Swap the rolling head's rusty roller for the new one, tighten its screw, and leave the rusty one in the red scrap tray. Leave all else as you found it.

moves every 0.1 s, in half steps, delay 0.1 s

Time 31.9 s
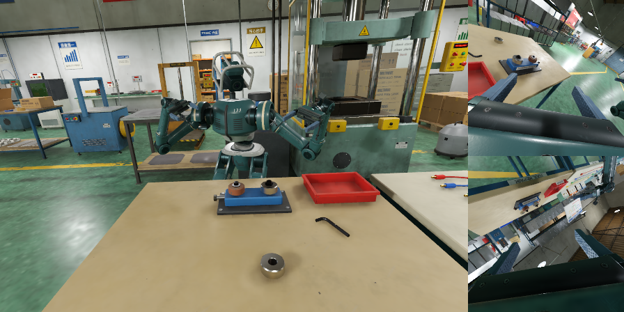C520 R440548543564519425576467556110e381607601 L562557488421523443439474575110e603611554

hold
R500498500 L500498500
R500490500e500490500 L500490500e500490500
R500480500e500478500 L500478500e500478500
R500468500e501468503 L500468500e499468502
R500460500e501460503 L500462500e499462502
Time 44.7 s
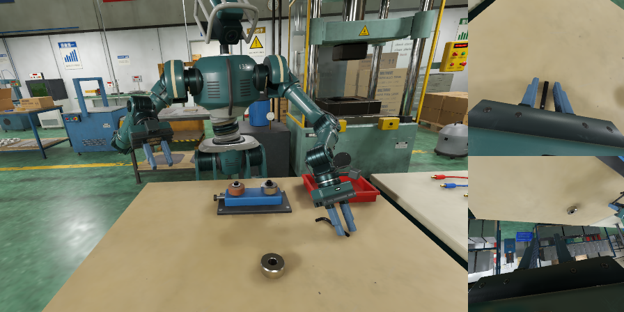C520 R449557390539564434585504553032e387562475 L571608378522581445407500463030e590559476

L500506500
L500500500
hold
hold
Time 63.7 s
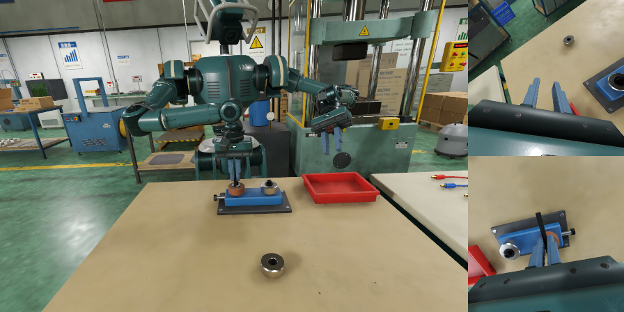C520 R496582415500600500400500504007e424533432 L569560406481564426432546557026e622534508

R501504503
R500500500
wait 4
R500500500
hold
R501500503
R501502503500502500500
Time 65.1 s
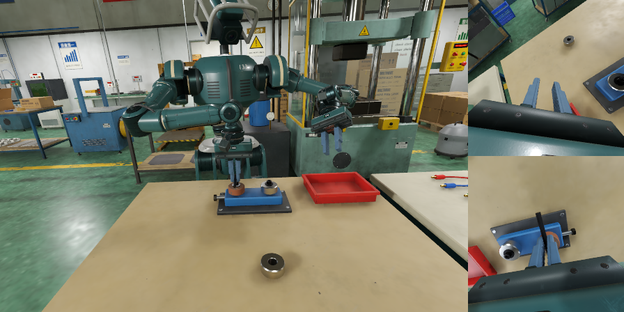C520 R496583415500600501400500505007e424534432 L569560407481564426432546557026e622534508

hold
R501500498
R501502498500498500500
R502502501
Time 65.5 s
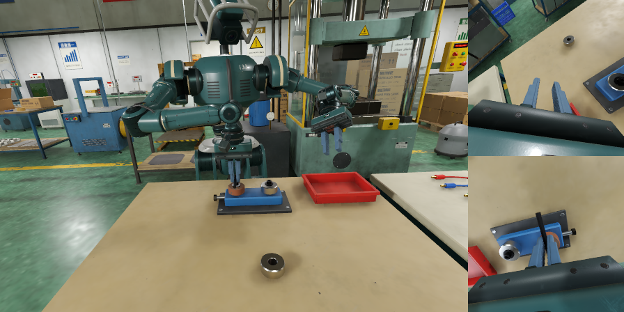C520 R496583415500600501400500505007e423534432 L569560407481564426432546557026e622534508

R502502501498498499500
R501504498500498500500
R501504498500498500500
R501502503
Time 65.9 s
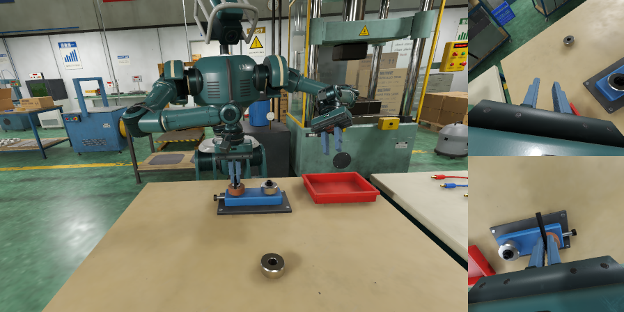C520 R496584415500600501400500503007e424534432 L568560407481564426432546557026e622534508

R499502502
R499504497
R499504497500502500500
R500502500
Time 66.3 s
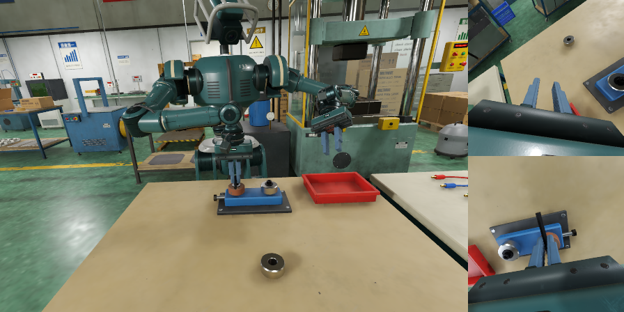C520 R496584415500600500400500503007e423534432 L569560407481564426432546557026e622534508

R500502500500502500500
hold
hold
R506502501498488499500
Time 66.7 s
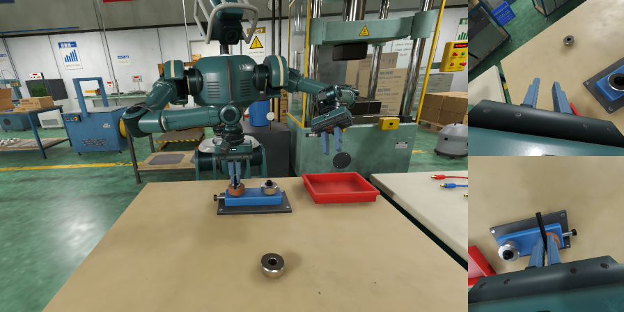C520 R496584415500600501400500504007e424534432 L569560407481564426432546557026e622534508

R511502501498476499500
R513502502500472500500
R514502502500470500500
R518502504501466498500
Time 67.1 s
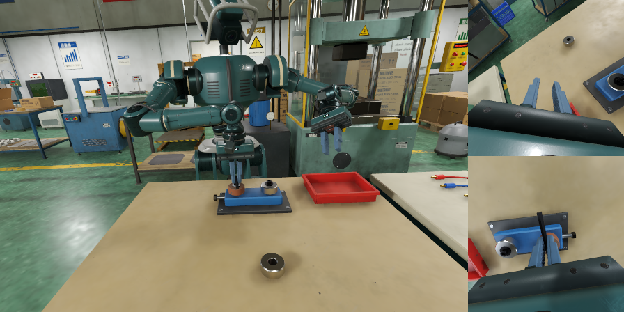C520 R497584415499600500400499491008e425533431 L568559407481564426432546557026e622534508

R518502504501464498500
R518502504500464496500
R517502506500464496500
R517502506501464498500
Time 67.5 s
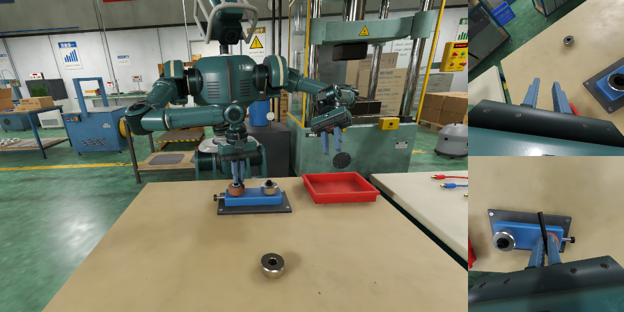C520 R499584415500600500405500469008e426532431 L568560407481564426432546557026e622534508

R513502506501464498500
R513502506501468498500
R510502507501470498500
R508502506500470500500
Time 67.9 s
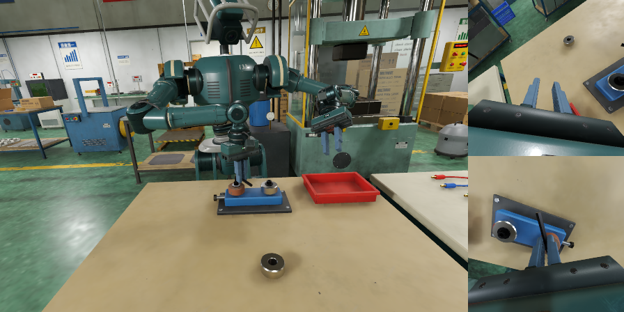C520 R501584416500600500415500447007e428531430 L569560407481564426432546557026e622534508

R508502506500470500500
R508502506500470500500
R508502506501472498500
R505502504501482498500
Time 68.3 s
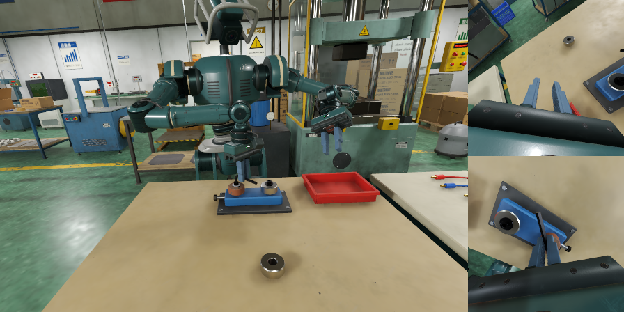C520 R503584417500600500429500430007e429530430 L569560407481564426432546557026e622534508

hold
hold
R500496500 L500500500500500500497
R500488500
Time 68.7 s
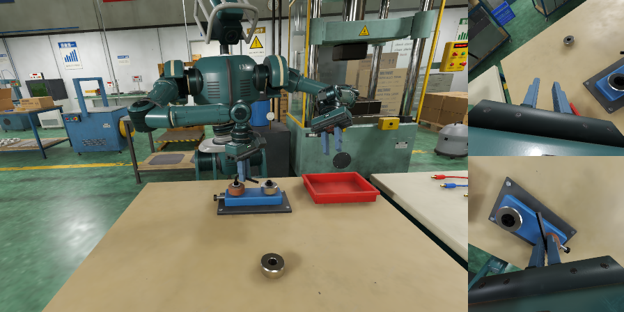C520 R503584418500600500432500426007e429530430 L569560407481564426432546557026e622534508

R500478500
R498472499 L497500501
R493474497496500500500 L480504504506504496500
R483476490492498498500 L460512510512508493500
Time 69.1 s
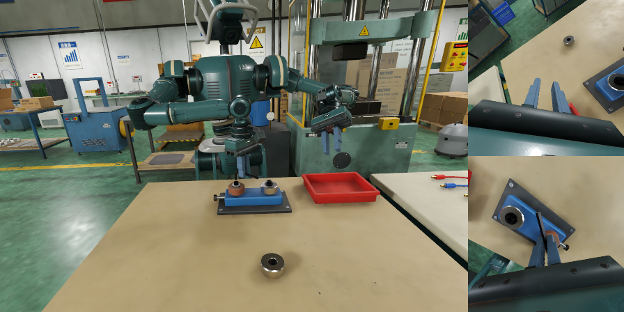C520 R503579418501600500432500426007e429528429 L568560407481564426432546558023e622534508

R461476479484494492500 L433518515520510490500
R438476468475492488500 L416522518526512488500
R426476460468492487500 L406522520529516485500
R422478459468490487500e398498533 L407522522529516485500
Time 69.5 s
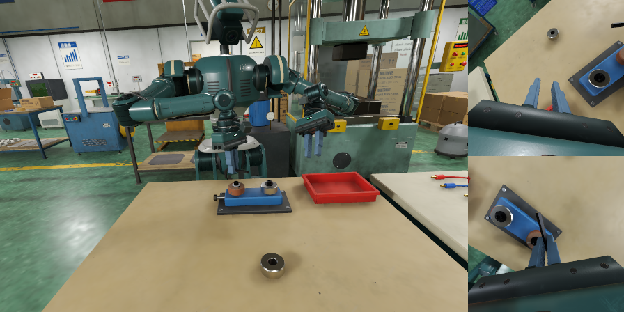C520 R493574412507599485435493424007e418525430 L553564410481577439441541570023e616541497

R424478459467490486500e395500543 L409522523529516485500
R422478459467490486500e394490551 L409524523529514485500
R423476461467490485500e400492561 L409522523529514485500
R423474461467490485500e405492570 L409522523529516485500
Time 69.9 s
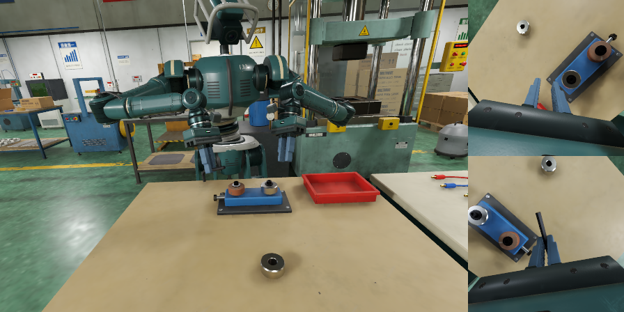C520 R476569404518591462440480423007e396524439 L533569415484590459454530584023e603546478

R423474461467490486500 L410520521529516485500
R424474459467490486500 L409520523529516485500e421474425
R424474459467490486500 L409520523527516484500e426452427
R427474463469490485500 L412522522527514484500e422452436
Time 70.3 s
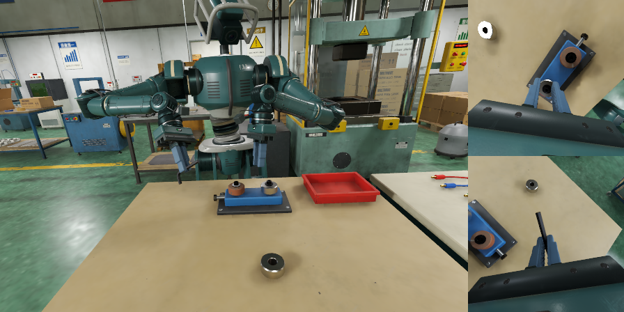C520 R460564395531577444443467425007e377522455 L514573420491598481467515593023e586544461

R444478473477494489500 L420532520526512488500e421466451
R464486483484496492500 L432540517522512491500
R485494490 L462536511513508495500
L487528505
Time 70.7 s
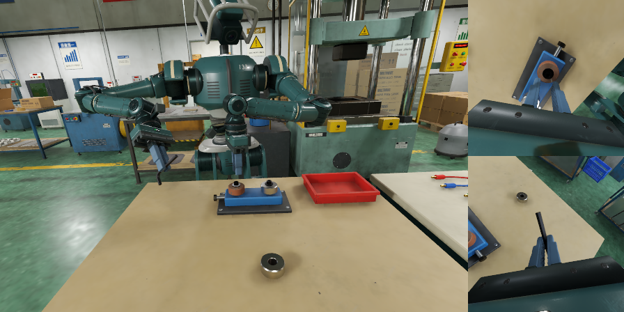C520 R449560390538565434444459428007e367519469 L498580424500600499477501597023e569537450

L500516500
hold
hold
hold
L500502500
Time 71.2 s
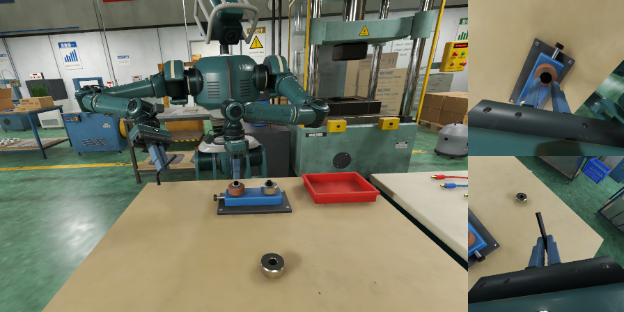C520 R449560390538565434444459428007e367518469 L497583424499600500477500597023e567539450

L500506500
L500510500
L500510500
L502510501
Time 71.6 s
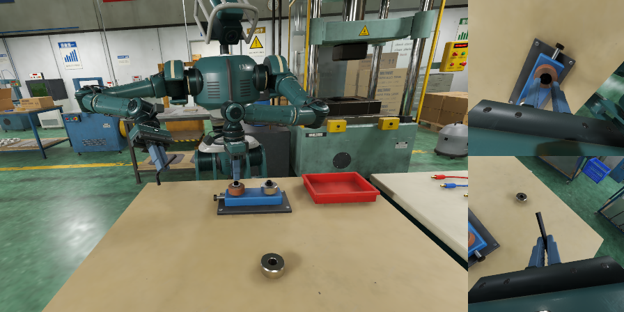C520 R449560390538565434444459428007e367519469 L497585424499600500477500597023e567539450

L503510499
L500510500
L500510500
L500510500
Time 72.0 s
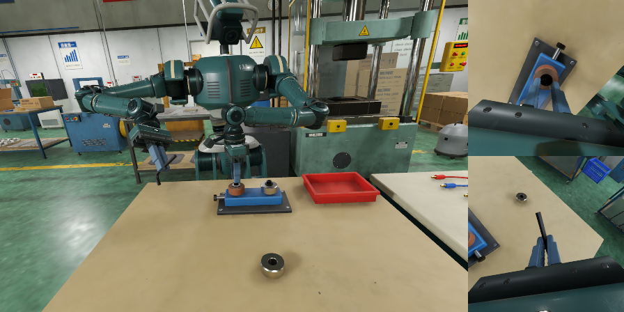C520 R449560390538565434444459428007e367519469 L497587424499600500477500597023e567540451

L500510500
L500510500
L500510500
L500510500
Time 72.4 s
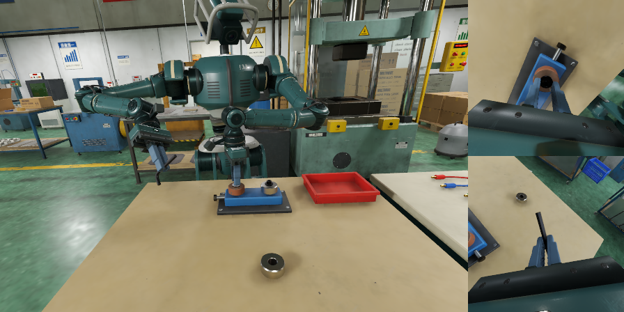C520 R449560390538565434444459428007e367519469 L497589424499600500477500597023e567541451

L500508500
L500506500
L500506500
L500506500
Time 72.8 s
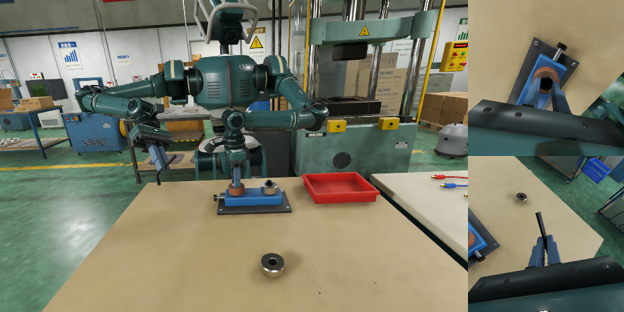C520 R449560390538565434444459428007e367519469 L497591424499600500477500597023e567542452

L500500500
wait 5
L498498499
L498496499
hold
L500498500
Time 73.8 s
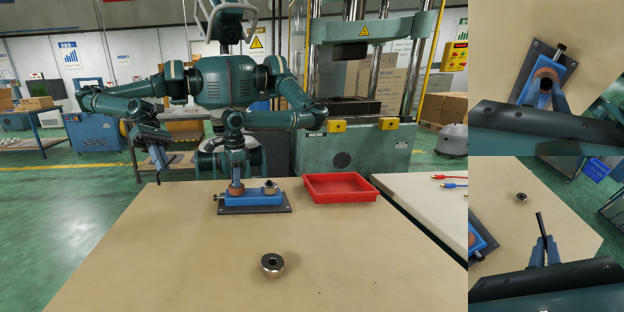C520 R449560390538565434444459428007e367519469 L497590424499600500477500597023e567542452

hold
hold
L500500500500500500477
hold
hold
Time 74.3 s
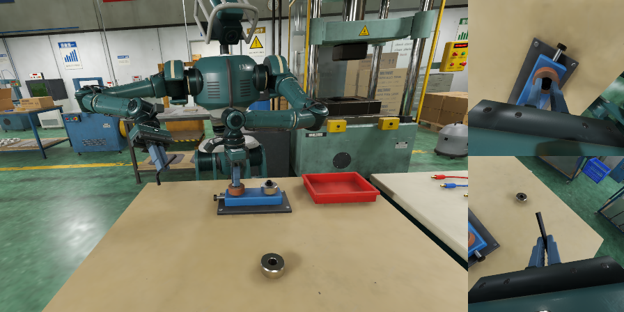C520 R449560390538565434444459428007e367519469 L497590424499600500477500597016e567542451

hold
L500500500500492500500
L500500500500458500500
L501500498500422500500
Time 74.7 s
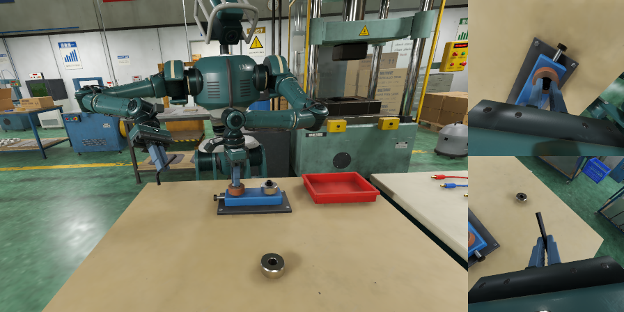C520 R449560390538565434444459428007e367519469 L497590424499600500471500596015e567542452

L500500500500406500500
L500500500500402500500
L500500500502402501500
L500500500502400501500e496508503
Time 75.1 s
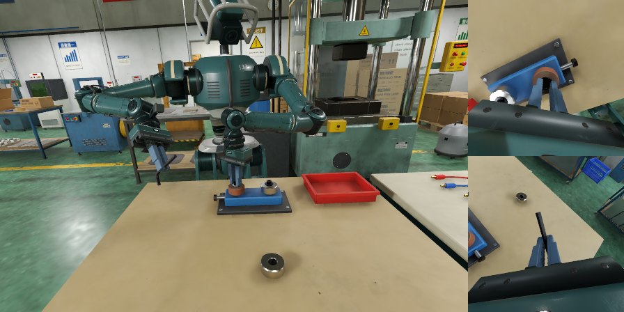C520 R449560390538565434444459428007e367519469 L497590424500600499417500556015e566545453

L500500500502400501500
L500500500500402500500e498498499
L499500502500402500500
L497500501502400501500e498498499
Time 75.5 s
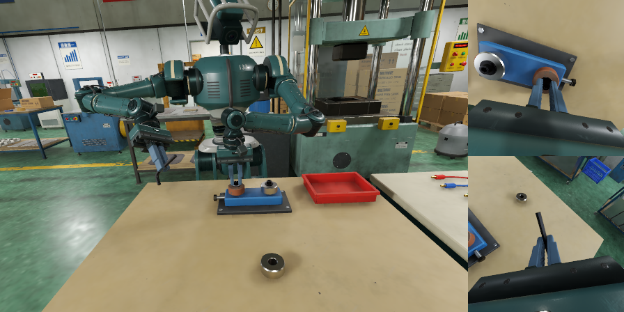C520 R449560390538565434444459428007e367519469 L497590424500600499401500486015e565547454

L497500501502400501500e499498497
L497500501500400500500e502494496
L497500501500402500500e501498498
L497500501502402501500
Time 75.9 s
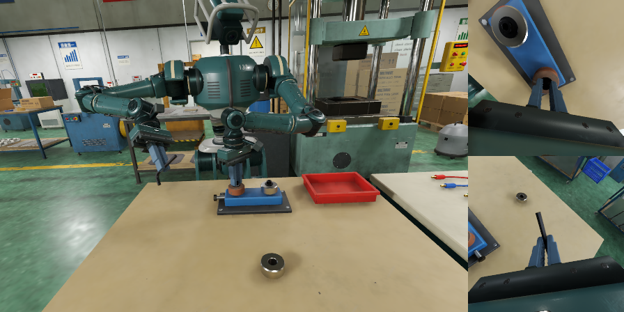C520 R449560390538565434444459428007e367519469 L498590424501600500436500423015e565547454

L496500500501400503500
L496500500499406502500
L496500498500442500500
hold
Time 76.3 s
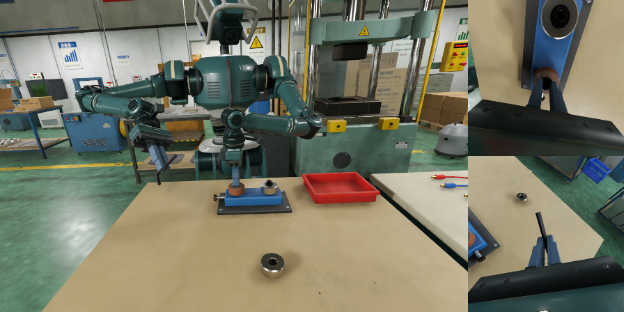C520 R449560390538565434444459428007e367519469 L498590424501600500499500400015e564550455

L496500498499496502500
hold
hold
L500500500500500500500
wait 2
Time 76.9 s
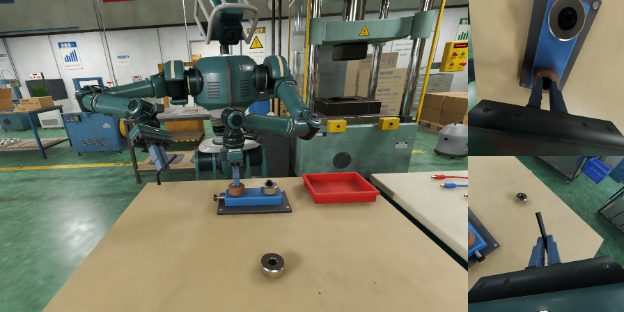C520 R449560390538565434444459428007e367519469 L498590424501600500503500400015e564551456

hold
L498500499500500500510
L500500500500500500509
hold
L500500500
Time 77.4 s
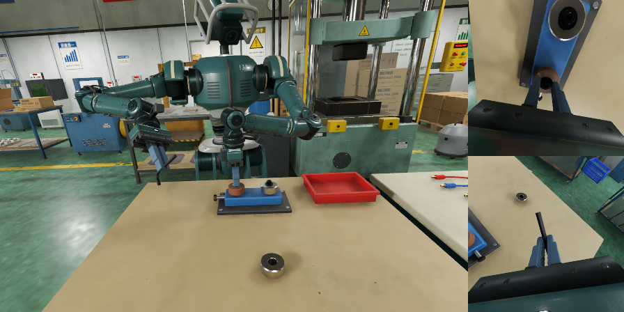C520 R449560390538565434444459428007e367519469 L498590424501600500504500400024e563551456

L500500500500502500500
L498500499499514502500
L496498498499532502500
L498498499500560500500
